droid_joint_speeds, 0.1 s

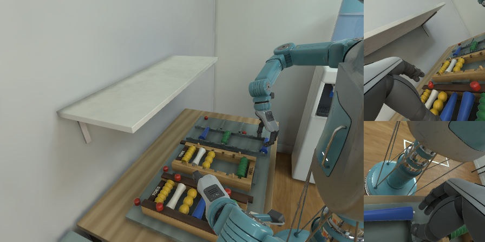R joints 85 47 -102 123 91 -63 -66, 319 -146 99, 20 -11 -97, -71 67 -23, 31, tips 15 24 124, 21 70 126, 4 69 125. L joints -12 69 5 118 107 -33 -38, 420 283 170, 20 -39 -90, -70 59 -41, 96, tips 15 12 123, 21 -106 124, 4 -106 125. Torso joints 303. Base. Camera 315 623 618, 39 -77 -50, -91 -42 -6

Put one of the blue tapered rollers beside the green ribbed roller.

[0.10, -0.35, -0.15, -0.19, 0.21, -0.74, -0.73, 0.68, 0.000, 0.000, 0.000, 0.000, 0.000, 0.000, 0.000, 0.000, 0.000, -0.01, 0.00, 0.01, 0.01, 0.00, 0.00, 0.00, 0.00, 0.000, 0.000, 0.000, 0.000, 0.000, 0.000, 0.000, 0.000, 0.000, 0.000, 0.000, 0.000, 0.00]
